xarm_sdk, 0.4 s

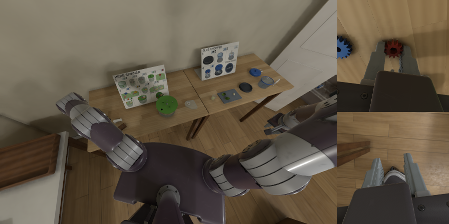R 337 -476 316, 23 -25 -94, -72 -70 1, 34. L 251 587 14, 0 -1 -100, 100 6 0, 25. Base. Camera 7 14 871, 50 10 -86, 20 -98 0
right.set_servo_cartesian([336.6, -475.7, 316.1, 179.6, -19.9, -45.5])
right.set_gripper_position(305)
left.set_servo_cartesian([251.2, 586.9, 14.2, 179.9, 0.5, 93.5])
left.set_gripper_position(230)
base.move(0.0, 0.0, 0.0)

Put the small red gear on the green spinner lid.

right.set_servo_cartesian([336.7, -475.1, 316.3, 179.6, -19.9, -45.5])
left.set_servo_cartesian([254.1, 582.4, 37.8, 179.9, 0.6, 93.0])
left.set_gripper_position(0)
base.move(0.0, -0.1, 0.0)
